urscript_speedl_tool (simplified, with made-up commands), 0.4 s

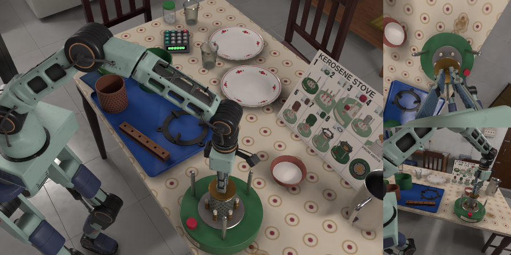R 70 993 636, 1 100 0, -27 0 -96, 15. Base. Camera 1958, -1 76 65, 100 2 0

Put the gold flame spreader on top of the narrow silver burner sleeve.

speedl(in_tool([0.003, -0.002, 0.027, 0.00, 0.00, 0.00]), a=5)
rq_move(239)
set_base([0.000, 0.000, 0.000])
